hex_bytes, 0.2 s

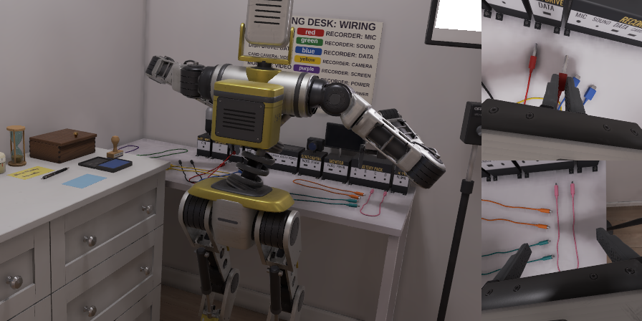R 506 463 1738, 10 88 46, 98 0 -21, 110. L 17 521 2048, 18 91 38, 91 0 -41, 12. Base. Camera 1346, 2 26 96, 100 -8 0

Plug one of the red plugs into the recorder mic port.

8008008008008008000009208B893181C8017C3FF5800800800
